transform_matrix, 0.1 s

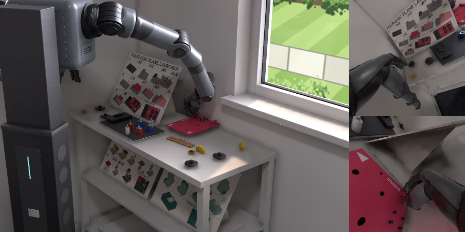R 617 -378 36, 21 -11 -97, 47 88 0, 14, tips 17 33 123, 25 68 125, 6 59 125, -14 42 56. L 419 180 194, 0 0 -100, -94 34 0, 96, tips 17 13 122, 29 -106 123, 6 -107 125, -18 -107 121. Base. Camera -1542 -1036 849, 89 31 -34, 33 -94 0
right matrix: -0.857 0.470 0.212 0.617 0.457 0.883 -0.109 -0.378 -0.238 0.003 -0.971 0.036; gripper: 0.014; thumb: 0.017 0.033 0.123; index: 0.025 0.068 0.125; middle: 0.006 0.059 0.125; ring: -0.014 0.042 0.056
left matrix: -0.341 -0.940 -0.005 0.419 -0.940 0.341 -0.001 0.180 0.003 0.004 -1.000 0.194; gripper: 0.096; thumb: 0.017 0.013 0.122; index: 0.029 -0.106 0.123; middle: 0.006 -0.107 0.125; ring: -0.018 -0.107 0.121
base: 0.000 0.000 0.000

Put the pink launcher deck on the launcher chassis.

right matrix: -0.857 0.470 0.211 0.617 0.456 0.883 -0.110 -0.377 -0.238 0.001 -0.971 0.037; gripper: 0.017; thumb: 0.017 0.031 0.122; index: 0.025 0.072 0.125; middle: 0.006 0.060 0.124; ring: -0.013 0.042 0.056
